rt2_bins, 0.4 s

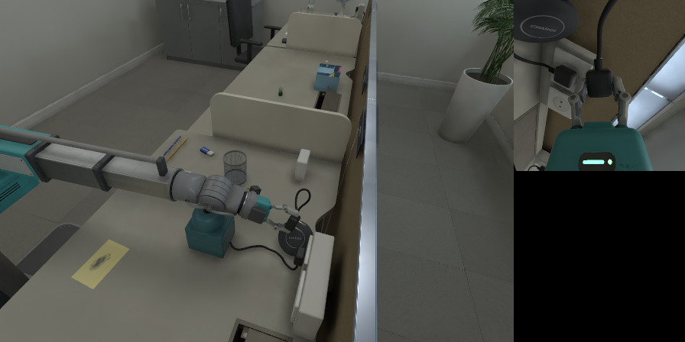R 125 -982 149, 13 -94 -31, 45 -23 87, 35. Camera -314 -1021 697, 72 21 -67, 31 -95 3

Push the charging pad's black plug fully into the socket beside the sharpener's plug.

0 87 120 132 118 202 137 254
